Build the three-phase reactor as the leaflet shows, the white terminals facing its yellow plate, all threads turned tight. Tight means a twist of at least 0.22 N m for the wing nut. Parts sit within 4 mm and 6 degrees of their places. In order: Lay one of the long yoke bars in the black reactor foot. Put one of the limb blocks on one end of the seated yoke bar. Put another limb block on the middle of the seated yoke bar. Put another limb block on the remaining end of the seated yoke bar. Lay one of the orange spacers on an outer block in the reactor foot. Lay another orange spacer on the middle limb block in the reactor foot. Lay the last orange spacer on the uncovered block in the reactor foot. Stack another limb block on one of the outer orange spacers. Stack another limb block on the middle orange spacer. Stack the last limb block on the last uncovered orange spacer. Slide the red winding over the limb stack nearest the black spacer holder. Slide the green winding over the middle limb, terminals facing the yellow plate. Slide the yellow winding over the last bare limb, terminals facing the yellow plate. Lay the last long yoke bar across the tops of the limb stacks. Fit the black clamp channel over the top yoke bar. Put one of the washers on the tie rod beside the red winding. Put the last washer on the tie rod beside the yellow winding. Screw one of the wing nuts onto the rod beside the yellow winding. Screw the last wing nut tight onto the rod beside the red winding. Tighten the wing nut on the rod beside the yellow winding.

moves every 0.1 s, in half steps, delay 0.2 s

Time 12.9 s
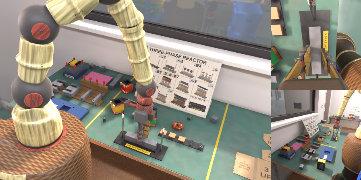C533 R520705463500600500458500409029e482539449

hold
R499494498
R499498498
R497500500
R497500500
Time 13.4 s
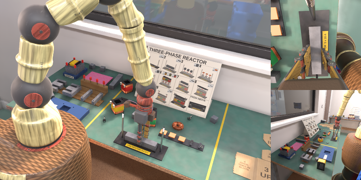C533 R520706462500600500458500409029e483540449

hold
hold
R499498498500500500512
hold
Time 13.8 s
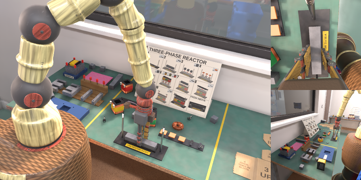C533 R519707462500600500457500410029e484541449

hold
hold
hold
hold
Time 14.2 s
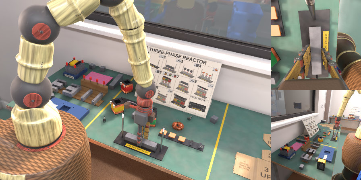C533 R520707462500600500457500410035e484541449

hold
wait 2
R497482500
R496462501
R496432511
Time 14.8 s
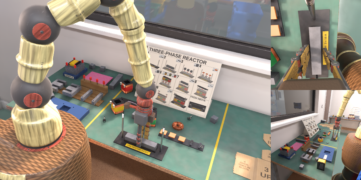C533 R520707462500600500457500409042e484541449

R494418525500502500503
R490434559500504500500
R488462591500504500504
R485484611500504500500
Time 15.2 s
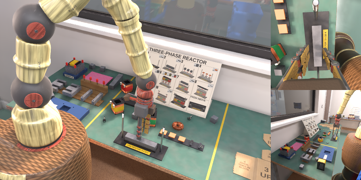C533 R519696465500600500457500410042e475533447

R486494615501504502505
R482498613501504502500
R483500610503504500500
R483506608503504500500
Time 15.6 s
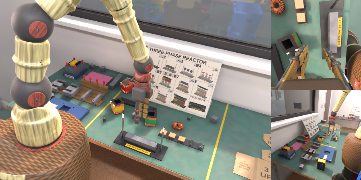C533 R517691486501600499454500411047e471532457

R484518596503504500500
R491530560
R496534521503502500500
R499522498
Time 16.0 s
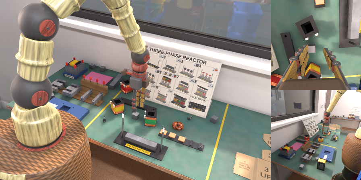C533 R514693507500600499452499412047e470537469

hold
hold
hold
R498498501
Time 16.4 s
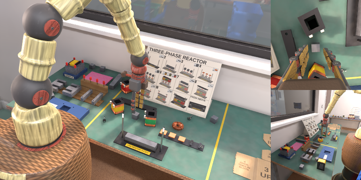C533 R514698510500600500451500413047e472540472

hold
R499500498
R499508498
R497520500
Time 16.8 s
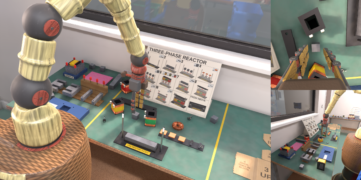C533 R514698510500600500451500413047e473540472

R497536500500498500500
R499548498500498500489
R499542498
R499528498
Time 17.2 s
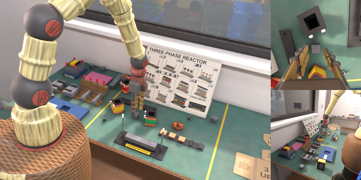C533 R514702511500600500452500412047e475543474

R499512498
hold
hold
R497496500500500500465
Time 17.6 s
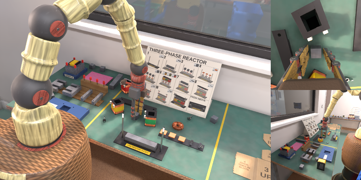C533 R514710511500600500452500412042e478548477

hold
hold
hold
hold
